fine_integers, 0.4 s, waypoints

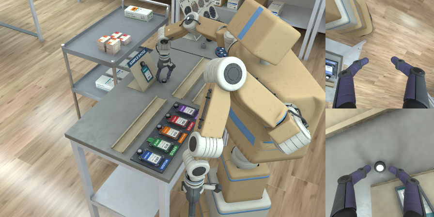R 282 -667 20, 0 0 -100, 83 55 0, 41, tips 0 -29 146, 0 29 146. L 324 332 226, 0 0 -100, 22 98 0, 53, tips 0 35 146, 0 -35 147. Base. Camera 492 925 1204, -9 -74 -66, -99 13 0
28233,-66727,2037,14875,27656,33,4144,0,-2920,14620,0,2884,14650,32434,33165,22602,3419,31213,11,5337,0,3534,14588,0,-3463,14671,0,0,0

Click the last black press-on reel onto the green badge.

28190,-66639,1432,14855,27650,28,4168,0,-2940,14625,0,2861,14657,32412,33202,22600,3419,31215,0,5327,0,3529,14595,0,-3529,14675,-8,11,-4
